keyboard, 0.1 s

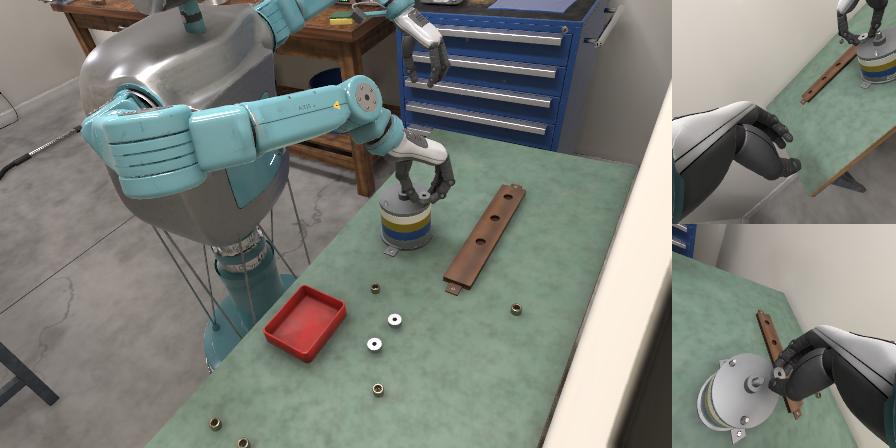R 81 500 630, 0 100 0, 100 0 7, 15, tips 16 32 124, 23 62 125, 6 61 125. L 128 437 951, 0 100 0, -79 0 61, 27, tips 15 -26 125, 23 -68 126, 6 -68 126. Base. Camera 606, -9 65 75, 99 14 0

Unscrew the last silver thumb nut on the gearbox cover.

R> q9 x14
